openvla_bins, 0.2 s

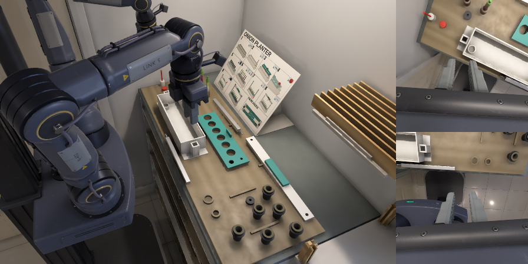R -18 -43 775, 6 70 71, 51 59 -62, 22. L -167 -316 1161, 12 59 80, 67 55 -50, 22. Base. Camera 854, 0 -73 -69

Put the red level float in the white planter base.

128 128 128 128 128 128 52 127 123 159 134 112 105 50 128 128 128
